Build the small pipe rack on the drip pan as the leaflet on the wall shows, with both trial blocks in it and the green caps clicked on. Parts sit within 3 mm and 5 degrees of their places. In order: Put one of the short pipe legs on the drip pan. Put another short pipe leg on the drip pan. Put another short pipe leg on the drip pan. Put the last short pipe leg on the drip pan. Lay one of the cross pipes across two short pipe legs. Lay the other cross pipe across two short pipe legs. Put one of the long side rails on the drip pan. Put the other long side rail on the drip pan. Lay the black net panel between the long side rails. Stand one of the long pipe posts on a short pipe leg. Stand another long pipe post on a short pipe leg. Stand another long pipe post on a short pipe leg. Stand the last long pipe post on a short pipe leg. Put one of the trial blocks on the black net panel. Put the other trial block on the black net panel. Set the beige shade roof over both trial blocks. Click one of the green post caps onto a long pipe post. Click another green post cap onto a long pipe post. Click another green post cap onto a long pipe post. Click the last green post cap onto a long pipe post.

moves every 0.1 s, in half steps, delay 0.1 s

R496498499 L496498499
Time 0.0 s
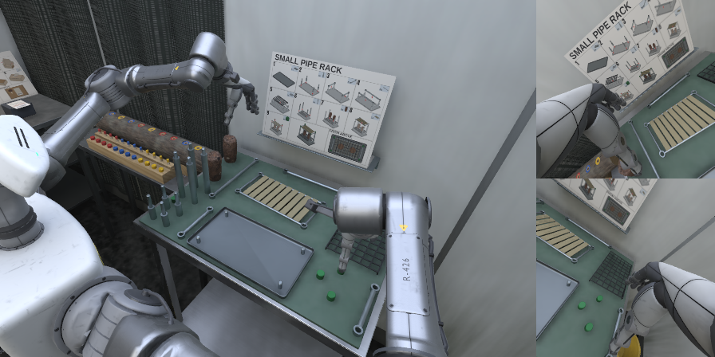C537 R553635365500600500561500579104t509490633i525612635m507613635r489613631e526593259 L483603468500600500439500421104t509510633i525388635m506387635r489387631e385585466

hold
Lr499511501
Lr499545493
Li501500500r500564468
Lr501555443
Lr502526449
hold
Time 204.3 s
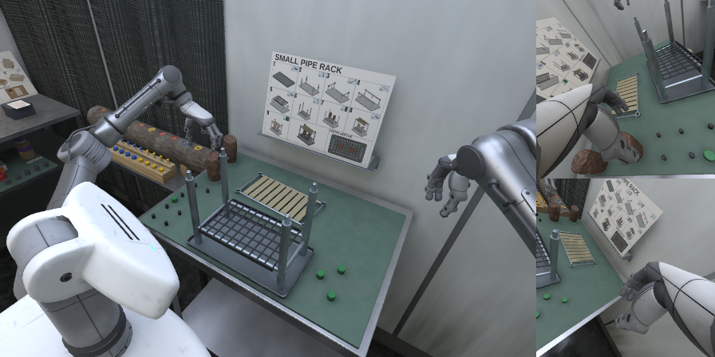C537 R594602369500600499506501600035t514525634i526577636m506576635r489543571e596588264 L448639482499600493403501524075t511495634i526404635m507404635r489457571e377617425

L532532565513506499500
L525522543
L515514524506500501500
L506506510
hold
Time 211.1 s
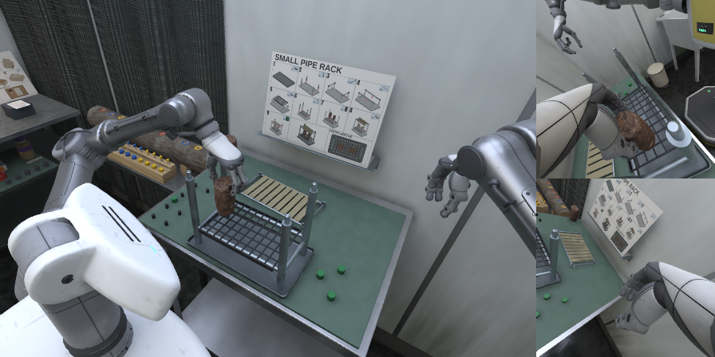C537 R594602369499600499506501600035t514525634i526577636m506576635r489543571e596588264 L477632412499600500414499551050t513485634i526418635m507419635r489453560e375615424

L514510491t500485498
Lt500485498
Lt500485498
L498498498t500485498
Lt500485498
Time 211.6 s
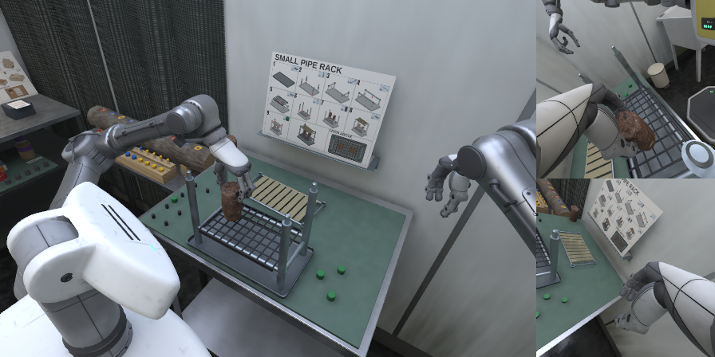C537 R594602369499600499506501600035t514525634i526577636m506576635r489543571e596588264 L480634411500600500414500551050t513485634i526418635m507419635r489453560e380617426

Lt500485498
Lt500485498
L498498500t500485498
Lt500485498
Lt500485498
Lt500485498
Lt500485498
L498498500t499485498
L500500502498500502500t499485498
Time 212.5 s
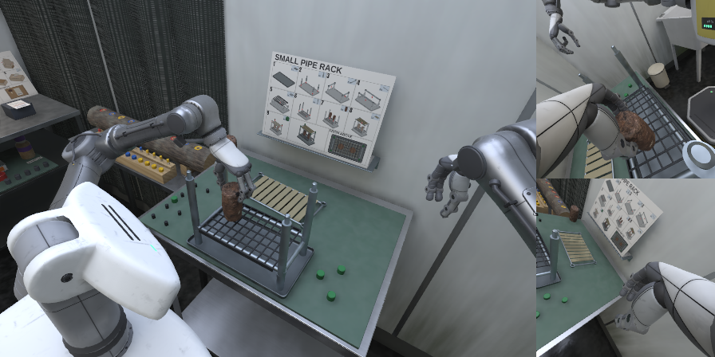C537 R594602369499600499506501600035t514525634i526577636m506576635r489543571e596588264 L480634411500600500414500551050t513485634i526418635m507419635r489453560e380618426

L502504502495500503500t499485498
L502512500496500501500t499485498
L500518498t499485498
L497516497t499485498
L496510499t499485498
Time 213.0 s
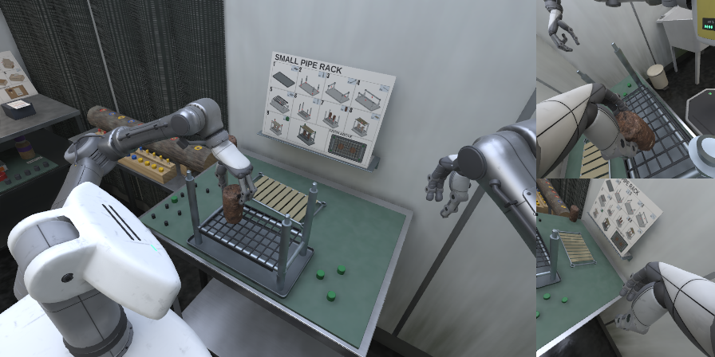C537 R594602369499600499506501600035t514525634i526577636m506576635r489543571e596588264 L481637411499600498414501551050t513485634i526418635m507419635r489453560e381620426

L498504500t499485498
L498502500t499489499i499506499m500505499
Lt500496500i500502500m500502500
Lt500501500i500499500m500499500
hold
Lt500501500i500499500m500499500
Li500499500m500499500
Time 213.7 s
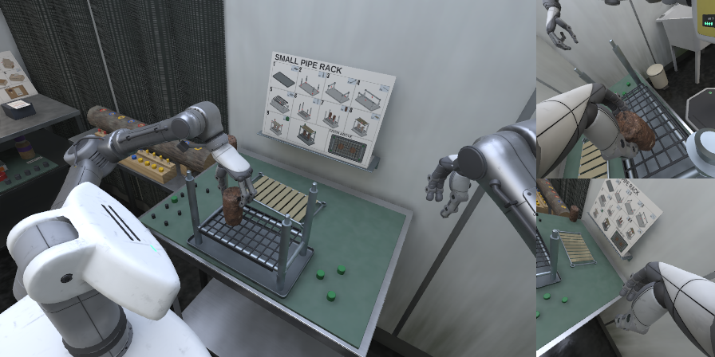C537 R594602369499600499506501600035t514525634i526577636m506576635r489543571e596588264 L481639412499600498414501551054t513487634i526416635m507417635r489453560e380621426

Lt500503500i500497500m500497500
Lt499506500i500492500m500491500r500501503
Lt499507500i500490500m500489500r500501506
Lt499504500m500492500
Lr500501506
Lr500502505
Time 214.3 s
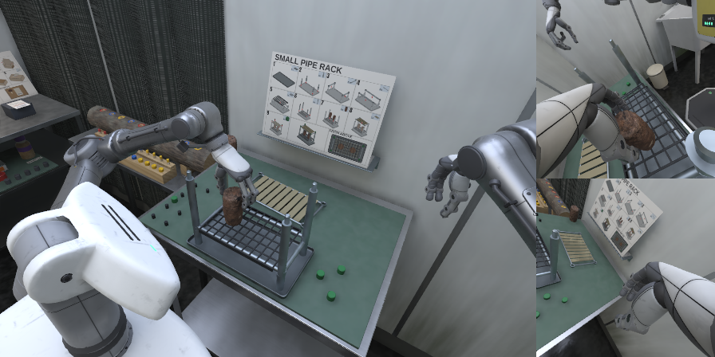C537 R594602369499600499506501600035t514525634i526577636m506576635r489543571e596588264 L481639412499600498414501551071t511493634i526406635m507406635r489454566e380621426

Lr500502504
L498498498
Lr500500501
Lr500500501
hold
L498496500
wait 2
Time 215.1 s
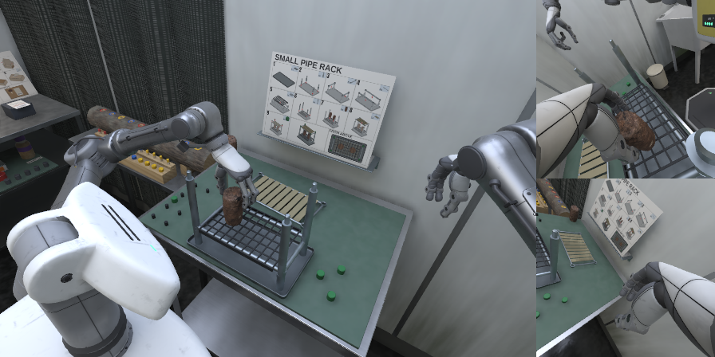C537 R594602369499600499506501600035t514525634i526577636m506576635r489543571e596588264 L481639411499600498414501551072t511493634i526405635m507406635r489456571e380620426

hold
L497474497
L497452497e512470503
L498440500
L495442503500496500500t500501500i499498500m500498500
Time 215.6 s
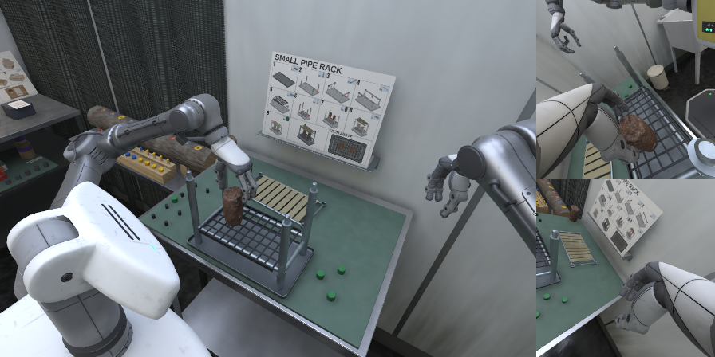C537 R594602369499600499506501600035t514525634i526577636m506576635r489543571e596588264 L481633412499600498414500551071t511493634i526405635m507406635r489456571e381617426

L484448523500488500500
L471454547500480500500m500498500
L460454567500470500500t500501500
L455450580500464500500
L456448584502462500500
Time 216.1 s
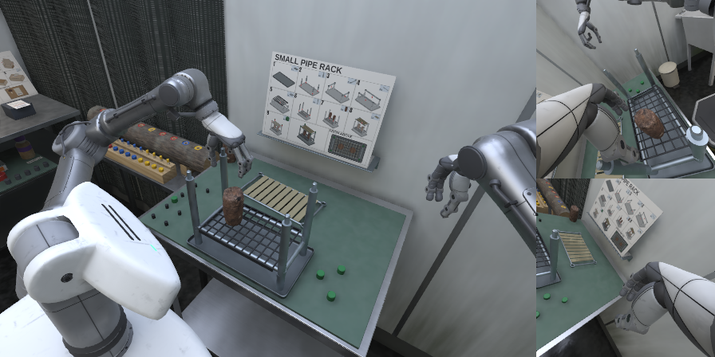C537 R594602369499600499506501600035t514525634i526577636m506576635r489543571e596588264 L476620421499600497408501538074t511494634i525404635m507404635r489456571e377610424

L460452585502462500500
L467468583502464500500
L469486583502464500500
L470510586502462500500e483496492
L472530588502462500500
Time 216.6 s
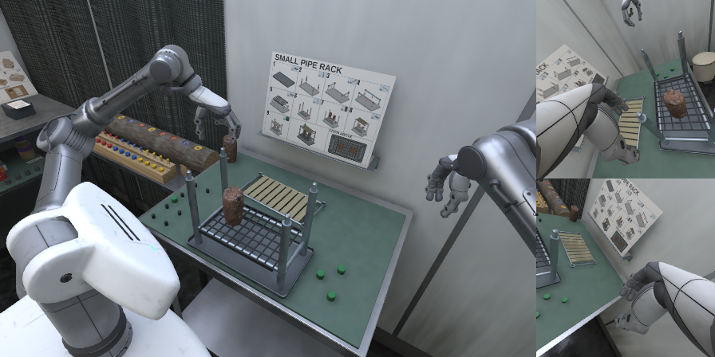C537 R594602369499600499506501600035t514525634i526577636m506576635r489543571e596588264 L466611444500600497400501504075t511494634i525404635m507404635r489456571e371604421

L476540589504462501500
L478542589504462501500
L482542588502462500500
L486542587502462500500
L490542588504462501500
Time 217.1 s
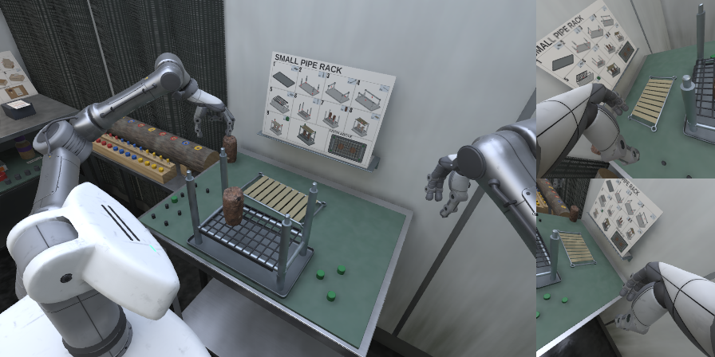C537 R594602369500600499506501600035t514525634i526577636m506576635r489543571e596588264 L459621471501600498406500466075t511494634i525404635m507404635r489456571e368607421

L494544591504462501500
L496544591504462501500
L498544590504462501500
L502542589504464501500
L506542592502462502500
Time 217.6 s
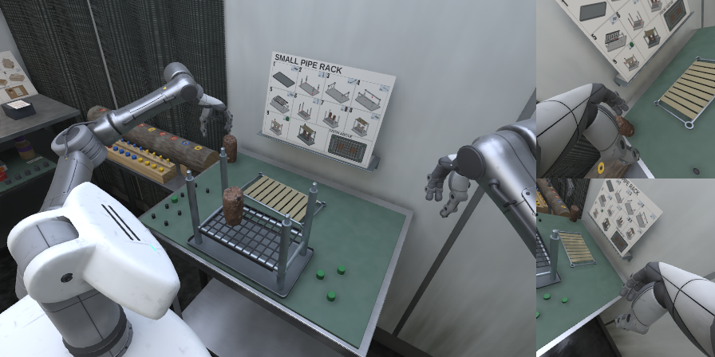C537 R594602369500600499506501600035t514525634i526577636m506576635r489543571e596588264 L458633496501600499424500435075t511494634i525404635m507404635r489456571e376612424

L510542592502462502500
L514542593504464501500e588506518
L513538585504474501500
L512530573506484501500
L511522550506492501500
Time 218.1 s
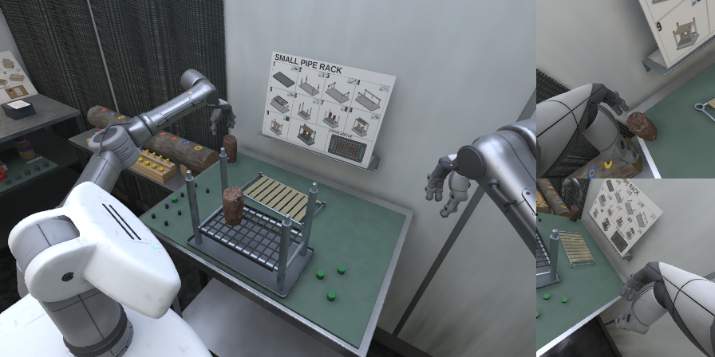C537 R594602369500600499506501600035t514525634i526577636m506576635r489543571e596588264 L460643521501600498446499416075t511494634i525404635m507403635r489456571e396614429

L508514527
L504506509
L500500500502500500500
L498498498
hold
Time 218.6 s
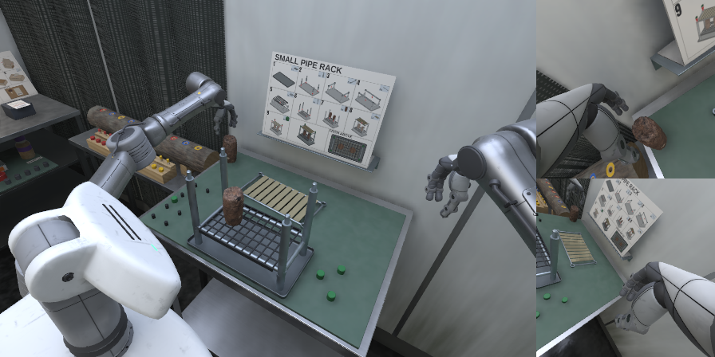C537 R594602369500600499506501600035t514525634i526577636m506576635r489543571e596588264 L461646527500600500448500414075t511494634i525404635m507403635r489456571e408614429

L503502495
L512518491
L522534486
L517548488
L508554492
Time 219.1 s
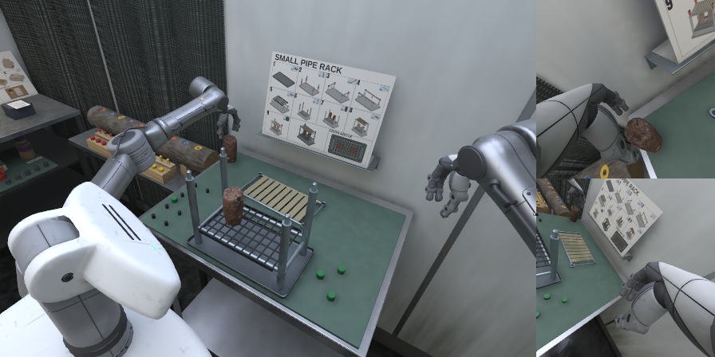C537 R594602369499600499506501600035t514525634i526577636m506576635r489543571e596588264 L464650526500600500448500414075t511494634i525404635m507403635r489456571e408616429

L501548494502500500500
L499534496
L497516497500500500500
hold
hold
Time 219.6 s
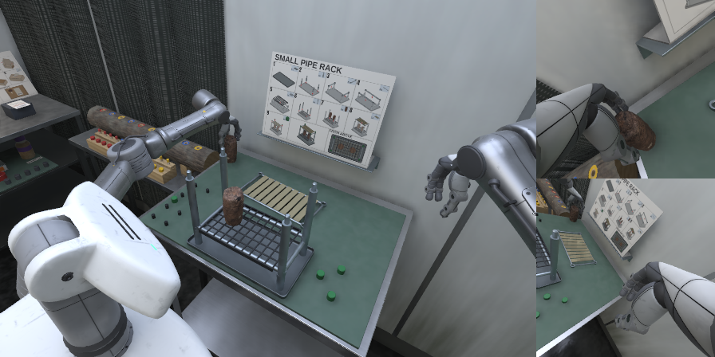C537 R594602369499600499506501600035t514525634i526577636m506576635r489543571e596588264 L466661525500600500448500415075t511494634i525404635m507403635r489456571e405623429

L499498496t500498500i500502500m500502500
Lt501495500i500505500m500505500
Li500505500
Lt501495500i500505500m500505500
Lt501496500i500505500m500505500
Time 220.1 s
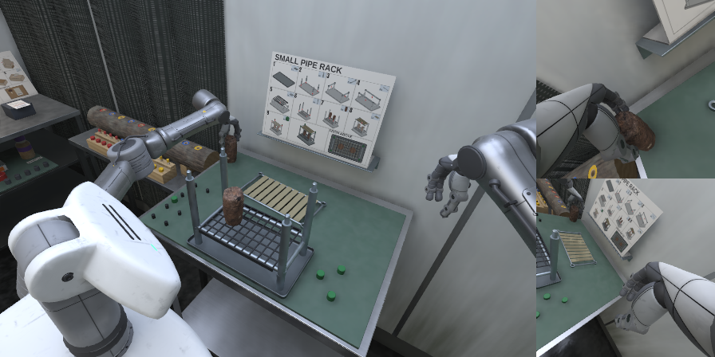C537 R594602369499600499506501600035t514525634i526577636m506576635r489543571e596588264 L466661525500600500448500415066t512490634i525408635m507408635r489456571e406623429

Lt501496500i500505500m500505500
Lt501496500i500505500m500505500
Lt501496500i500505500m500505500
Lt500501500i500505500m500505500
Li500505500m500505500
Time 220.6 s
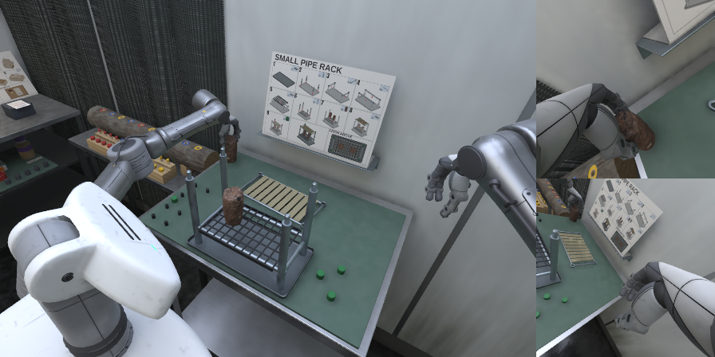C537 R594602369499600499506501600035t514525634i526577636m506576635r489543571e596588264 L466661525500600500448500415054t513486634i525415635m507415635r489456571e406623429

Lt500499500i501500500m500501500
Lt501491500i500501500m500501500r500500499
Lt501485499i500503500m500502499r500500497
Lt501483498i499506499m500505498
Lt501486498i499507499m500506498r500500497
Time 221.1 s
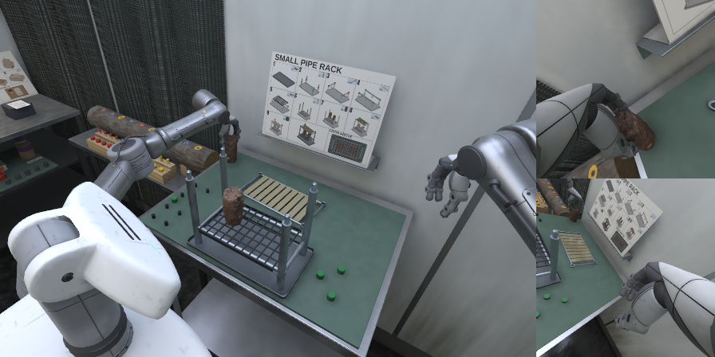C537 R594602369499600499506501600035t514525634i526577636m506576635r489543571e596588264 L466661525500600500448500415052t513485634i526416636m507417635r489456570e406623429

Lt501485498i499510498m500509498r500500497
Lt501486498r500500497
Lt501485498i499509499r500500497
Lt501485498m500507499r500499497
Lt501484498r500499497
Lt501484498r500499497
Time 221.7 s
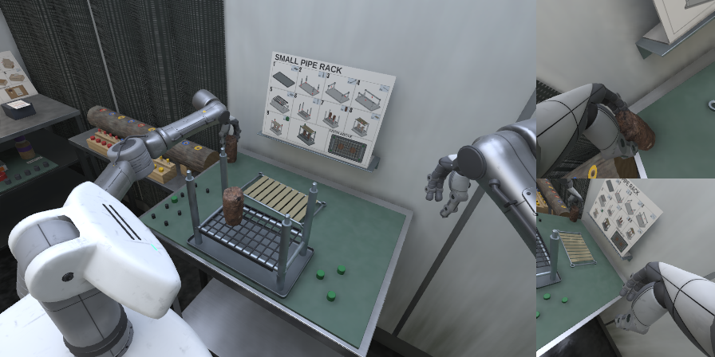C537 R594602369499600499506501600035t514525634i526577636m506576635r489543571e596588264 L466661525500600500448500415051t513484634i526417635m507417635r489456565e406623429

Lt501484498r500499497
L499496496t501484498
Lt501484498r500499499
Lt501484498r499499499
Lt501484498
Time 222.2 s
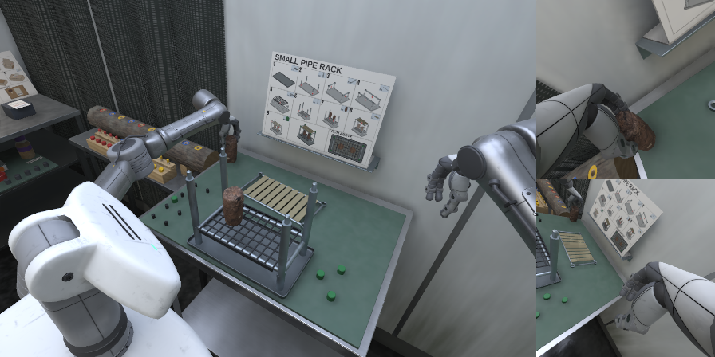C537 R594602369499600499506501600035t514525634i526577636m506576635r489543571e596588264 L466661525500600500448500415051t513484634i526417635m507417635r489454560e405623429

Lt501484498
L497486495t501484498
L497466495t501484498
L499448494t501484498
L502438490500502500500t500484498
L512442476500508500500t500484498
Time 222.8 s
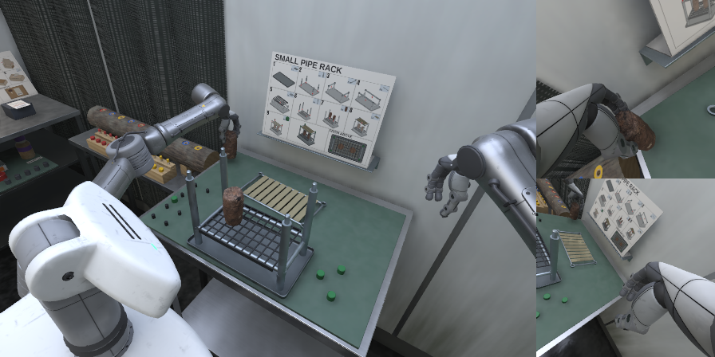C537 R594602369500600499506501600035t514525634i526577636m506576635r489543571e596588264 L466653525500600500448500415051t513484634i526417635m507417635r488454560e406620429

L526456457500516500500t500484498
L539470437500524500500t500484498e482492500
L549478421500532500500t500484498e476496499
L552480409498536500500t500484498e476500497
L550482405498536500500t500484498
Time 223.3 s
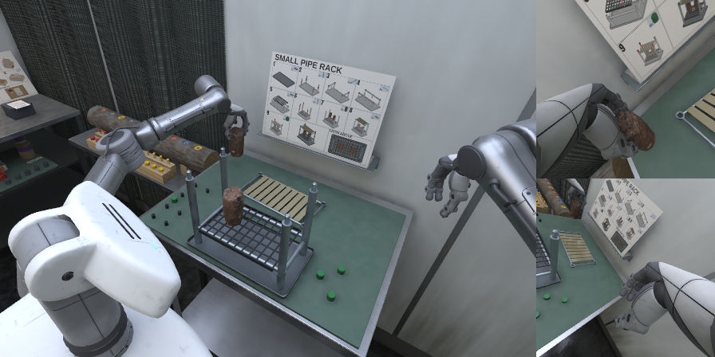C537 R594602369499600499506501600035t514525634i526577636m506576635r489543571e596588264 L476644510499600501431501427051t513484634i526417635m507417635r488454560e400616429

L550480405498538500500t500484498
L549482402498538500500t500484498
L545484402498538500500t500484498
L541482403498536500500t500484498
L539480400498536500500t500484498
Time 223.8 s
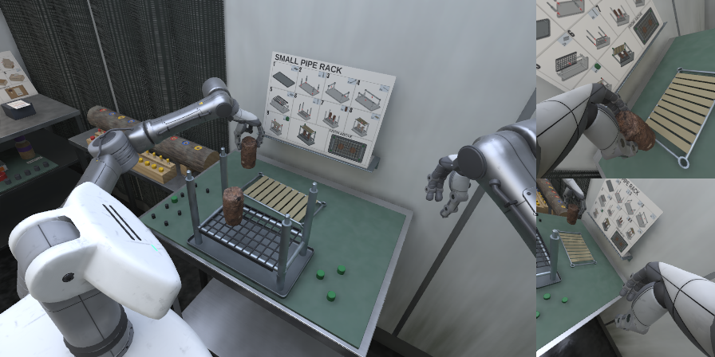C537 R594602369499600499506501600035t514525634i526577636m506576635r489543571e596588264 L488641487499600502412500452051t513484634i526417635m507417635r488454560e395617429

L537480400498538500500t500484498e510492502
Re501502504 L533482399496538499500t500484498
L531482398496538499500t500484498e512496501
L529484398498538500500t500484498
L528478398498536500500t500484498
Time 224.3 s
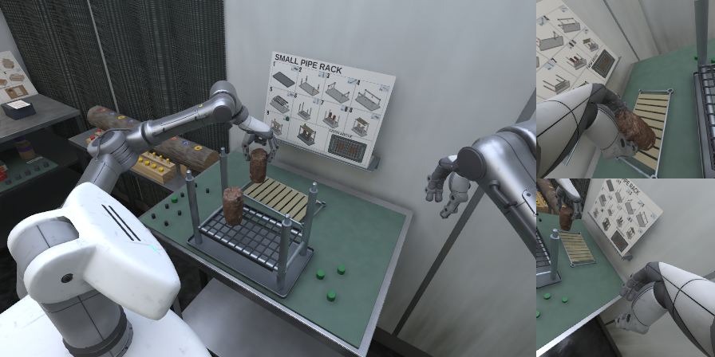C537 R594602369499600499506501600035t514525634i526577636m506576635r489543571e596588264 L498636458500600501401500487051t513484634i526417635m507417635r488454560e395617429

L522482394498536502500t500484498
L520482394498538500500t500484498
L518482393498538500500t500484498
L514482392498538500500t500484498
L512480394498536500500t500484498
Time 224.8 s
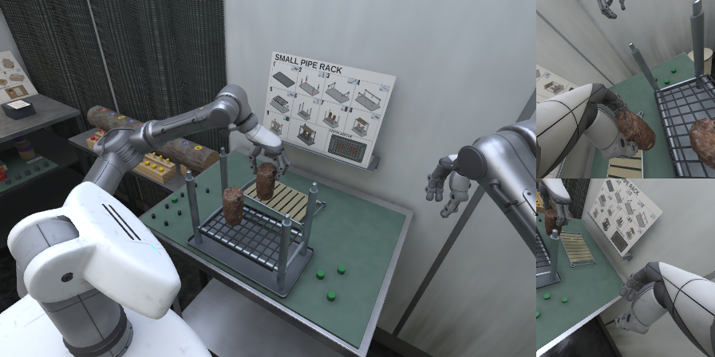C537 R594602369499600499506501600035t514525634i526577636m506576635r489543571e596588264 L504632433500600502402499518051t513484634i526417635m507417635r488454560e399615429

L508480393498536502500t500484498
L506486393498534502500t500484498
L504494394498528500500t500484498
L502504410498520500500t500484498
L499516432t500484498e510506500
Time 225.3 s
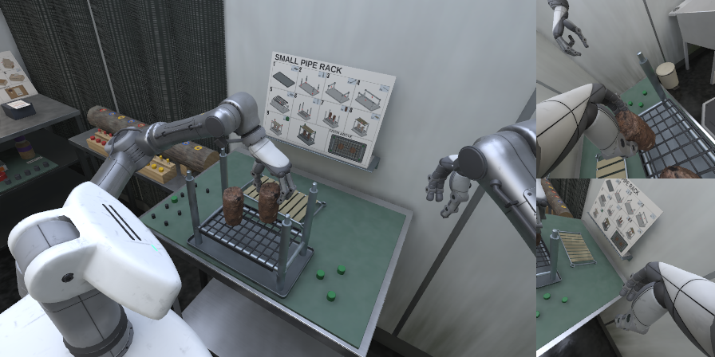C537 R594602369499600499506501600035t514525634i526577636m506576635r489543571e596588264 L506629402500600502413499549051t513484634i526417635m507417635r488454560e407615429

L497522458t500485498
L496522483t500485498
L497516495t500484498
L498506500498502500500t500484498
Lt500484498
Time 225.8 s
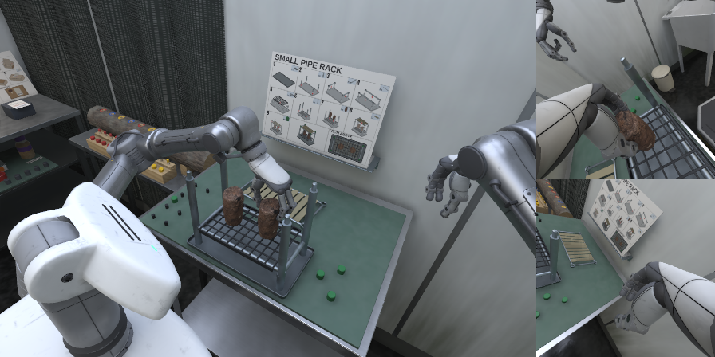C537 R594602369499600499506501600035t514525634i526577636m506576635r489543571e596588264 L506634395499600501414499551051t513484634i526417635m507417635r488454560e408617429

Lt500485498
Lt500485498
Lt500484498
Lt500484498
L496498501t500484498
Lt500485498
Lt499485498
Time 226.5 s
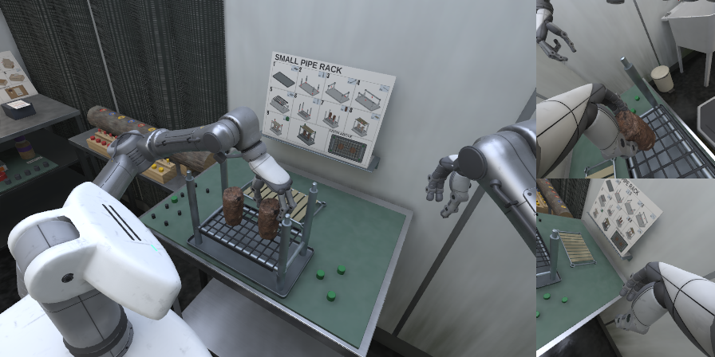C537 R594602369499600499506501600035t514525634i526577636m506576635r489543571e596588264 L506635395500600500414499551051t513484634i526417635m507417635r488454560e408617429

Lt499484498
Lt499484498
Lt499484498
L498498502498498498500t499484498
L498502502t499484498
L496510501498500500500t499484498
L496518499t499484498
L498516500t499484498
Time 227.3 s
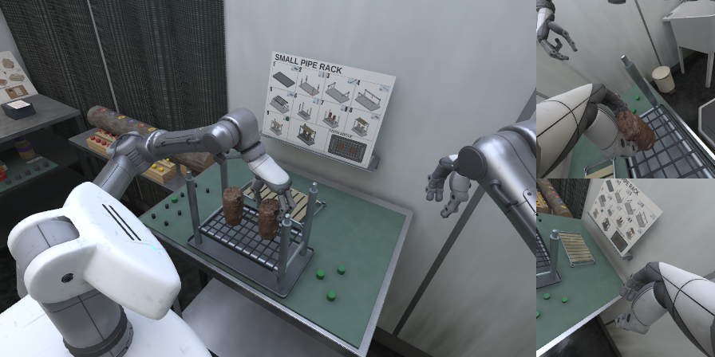C537 R594602369499600499506501600035t514525634i526577636m506576635r489543571e596588264 L506636396500600499414501551051t513484634i526417635m507417635r488454560e407619429

L498510498t499484498
L498506498t499484498
L496502499t499488499i500506500m500505499
Lt500496500i500502500m500502500
Lt500501500i500499500m500499500
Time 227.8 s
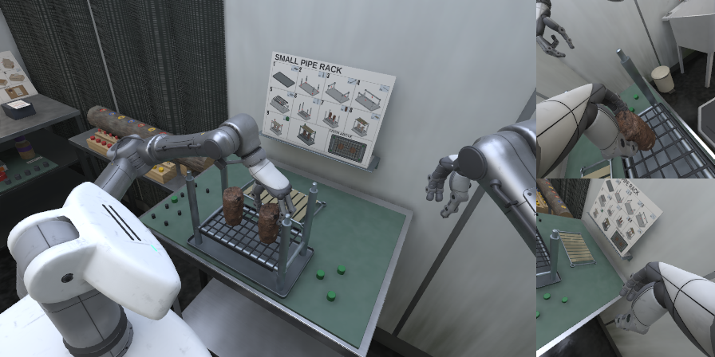C537 R594602369499600499506501600035t514525634i526577636m506576635r489543571e596588264 L506639396500600499414501551051t513484634i526417636m507417635r488454560e407621429

hold
Lt500501500m500499500
Lt500501500i500499500m500499500
Lt500503500i500497500m500497500
Lt499506500i499492500m500493500r500501503
Lt499507500i499490500m500490500r500501506
Lt499505500i500493500r500501507
